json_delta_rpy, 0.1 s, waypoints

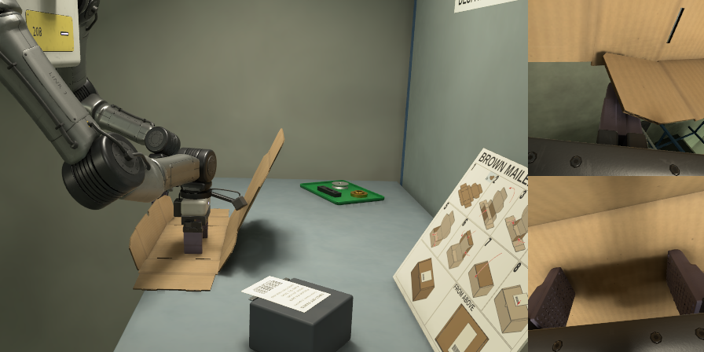R 347 103 835, 0 0 -100, 4 -100 0, 94. L 217 299 851, 3 -42 -91, 4 -91 42, 0. Base. Camera 548 -1072 1253, -4 97 -22, 100 5 2

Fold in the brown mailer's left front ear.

{"right": {"position": {"x": -3.2, "y": -2.1, "z": -13.3}, "rotation": {"roll": 0.3, "pitch": 0.5, "yaw": 0.1}}, "left": {"position": {"x": 58.1, "y": -24.1, "z": 22.2}, "rotation": {"roll": 0.1, "pitch": -0.4, "yaw": 2.1}}}
